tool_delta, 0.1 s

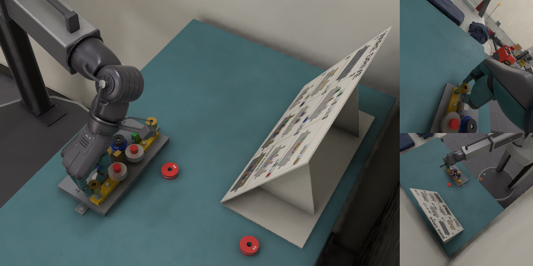R -208 818 533, 0 100 0, -71 0 -71, 3, tips 8 30 121, 18 65 123, 7 32 69, -8 29 65, -17 30 56. Base. Camera 890, 1 77 63, 100 -1 0

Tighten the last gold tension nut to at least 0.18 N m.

R500500493500500501501t501499500i500499500m500500500r500500499l501500500 B500500500
